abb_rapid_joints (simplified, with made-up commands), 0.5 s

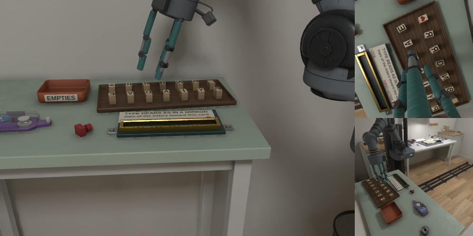R joints 30 30 26 97 5 58 -111, 480 -396 90, 32 0 -95, 39 -91 12, 47. Torso joints 696. Camera 516 408 342, -11 -89 -43, -99 11 2
MoveAbsJ [29.5,29.8,25.8,96.8,5.4,58.3,-111.3], v10, fine, tool0;
g_MoveTo 47.1;
Set_torso [695.9];

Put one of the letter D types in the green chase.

MoveAbsJ [34.7,31.3,35.8,88.7,10.8,57.4,-125.2], v200, fine, tool0;
g_MoveTo 40.7;
